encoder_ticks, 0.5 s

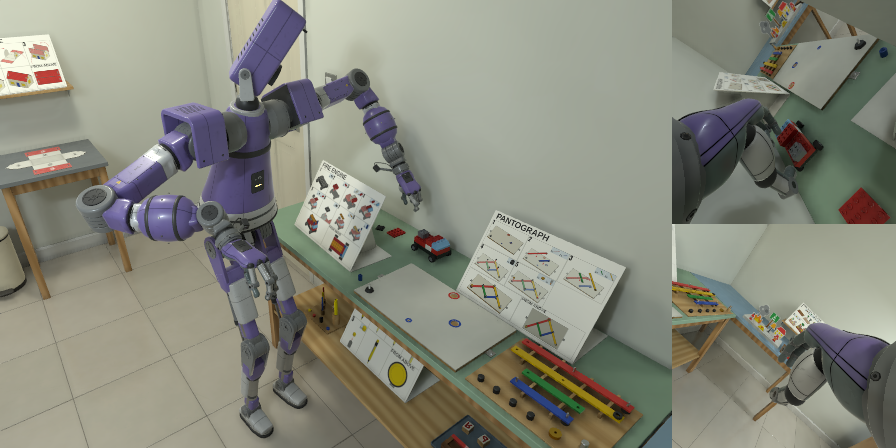R joints 13 74 -14 130 -163 52 -122, 457 -317 289, 40 -9 -91, 92 4 40, 42, tips 15 18 124, 24 75 125, 6 76 125, -10 40 66. L joints 40 103 -79 102 30 6 36, 297 513 149, 11 19 -98, -91 41 -3, 36, tips 15 -11 112, 15 -82 113, 6 -44 74, -10 -40 66. Torso joints 518. Base. Camera 1218 -854 981, -61 63 -48, 72 69 -1
2191,2889,1890,3528,196,2643,655,42,15,18,124,24,75,125,6,76,125,-10,40,66,2497,3215,1145,3214,2384,2114,2462,36,15,-11,112,15,-82,113,6,-44,74,-10,-40,66,518,0,0,2048

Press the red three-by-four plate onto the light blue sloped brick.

2192,2888,1889,3528,195,2644,654,42,15,18,124,24,75,125,6,76,125,-10,40,66,2625,3103,832,3027,2671,2274,2262,36,15,-11,112,15,-82,113,6,-44,74,-10,-40,66,518,0,0,2048
